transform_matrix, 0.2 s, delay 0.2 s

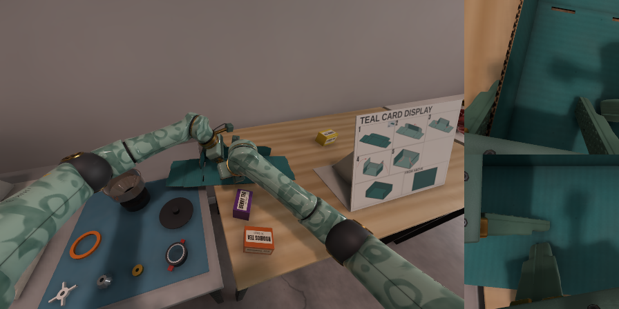R 568 73 18, 44 22 -87, 46 -89 0, 0. L 639 97 24, 23 -45 -87, -97 -22 -14, 76. Base. Head 9 43. Camera 191 13 475, 72 11 -68, 15 -99 0
right matrix: 0.774 0.459 0.436 0.568 0.401 -0.888 0.223 0.073 0.489 0.003 -0.872 0.018; gripper: 0.000
left matrix: 0.124 -0.966 0.226 0.639 -0.869 -0.215 -0.445 0.097 0.479 -0.141 -0.866 0.024; gripper: 0.076
base: 0.000 0.000 0.000
head: 0.149 0.751

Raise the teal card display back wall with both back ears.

right matrix: 0.783 0.457 0.423 0.568 0.406 -0.890 0.209 0.071 0.471 0.008 -0.882 0.006
left matrix: 0.125 -0.966 0.224 0.640 -0.873 -0.215 -0.439 0.097 0.472 -0.141 -0.870 0.017; gripper: 0.073
head: 0.148 0.750
